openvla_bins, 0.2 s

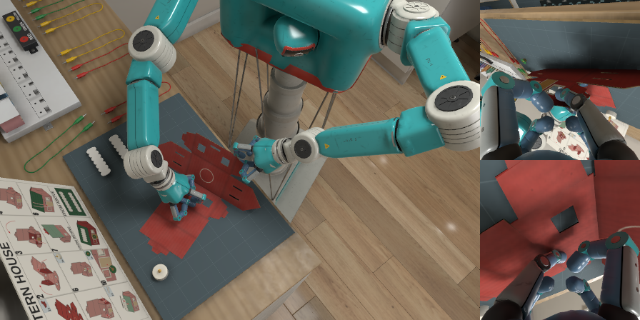R -128 117 1063, 42 53 74, 87 -2 -49, 3, tips 0 3 121, 19 0 91, 0 20 91, -19 0 91. L 1 4 1007, -72 17 68, 66 49 57, 7, tips 0 1 123, 19 0 91, 0 -19 91, -19 0 91. Base. Camera 1017, 4 -47 -88

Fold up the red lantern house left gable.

128 128 128 128 128 128 34 128 127 129 128 128 128 128 128 128 128 128 128 113 146 107 128 128 128 13 128 128 128 128 128 128 128 128 128 128 128 128 128 128 128
